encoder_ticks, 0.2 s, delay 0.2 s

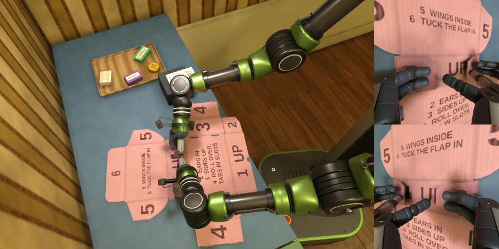R joints -3 28 50 67 -77 66, 658 -36 25, 23 41 -88, 13 -91 -39, 21, tips 0 -19 130, 12 18 130, -12 20 132. L joints 0 26 54 67 -78 67, 656 62 26, 24 -40 -88, -9 -91 39, 21, tips 0 19 129, 12 -18 131, -12 -20 132. Torso joints 639. Base. Camera 624 395 921, -2 -52 -86, -100 8 -3
2012,2364,2615,2807,1175,2794,21,0,-19,130,12,18,130,-12,20,132,2042,2339,2657,2806,1166,2810,21,0,19,129,12,-18,131,-12,-20,132,639,0,0,2048

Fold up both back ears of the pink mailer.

2013,2315,2820,2667,1135,2954,21,0,-19,129,12,17,130,-12,21,131,2043,2297,2848,2666,1126,2963,21,0,19,130,12,-18,131,-12,-19,132,639,0,0,2048
